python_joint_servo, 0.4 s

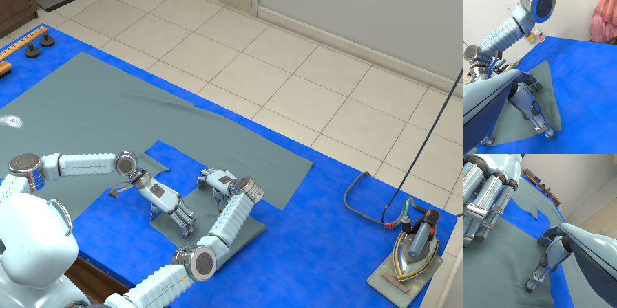R joints 80 29 -21 29 84 -75 -67, 727 -89 17, 0 0 -100, 37 93 0, 108, tips 16 26 127, 25 152 128, 6 152 127, -11 153 122, -28 152 106. L joints 77 48 -62 85 113 -53 -47, 556 -40 16, 0 -1 -100, -5 100 -1, 108, tips 16 -25 127, 25 -152 127, 7 -153 127, -11 -153 123, -27 -152 106. Torso joints 302. Camera -272 -700 1478, 60 33 -73, 53 -84 5
right.servo_j([1.389, 0.503, -0.369, 0.502, 1.472, -1.310, -1.175])
right.gripper.move(0.108)
right.move_thumb(0.016, 0.026, 0.127)
right.move_index(0.025, 0.152, 0.128)
right.move_middle(0.006, 0.152, 0.127)
right.move_ring(-0.011, 0.153, 0.122)
right.move_little(-0.028, 0.152, 0.106)
left.servo_j([1.348, 0.830, -1.089, 1.488, 1.978, -0.916, -0.817])
left.gripper.move(0.108)
left.move_thumb(0.016, -0.025, 0.127)
left.move_index(0.025, -0.152, 0.127)
left.move_middle(0.007, -0.153, 0.127)
left.move_ring(-0.011, -0.153, 0.123)
left.move_little(-0.027, -0.152, 0.106)
torso.move(0.302)

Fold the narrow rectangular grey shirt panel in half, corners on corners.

right.servo_j([1.381, 0.507, -0.365, 0.507, 1.474, -1.313, -1.178])
right.move_thumb(0.016, 0.020, 0.125)
right.move_index(0.025, 0.155, 0.128)
right.move_middle(0.006, 0.157, 0.127)
right.move_ring(-0.011, 0.156, 0.122)
right.move_little(-0.028, 0.156, 0.103)
left.servo_j([1.349, 0.825, -1.089, 1.483, 1.977, -0.916, -0.817])
left.move_thumb(0.016, -0.024, 0.126)
left.move_index(0.025, -0.153, 0.127)
left.move_middle(0.006, -0.155, 0.128)
left.move_ring(-0.011, -0.155, 0.123)
left.move_little(-0.028, -0.155, 0.104)
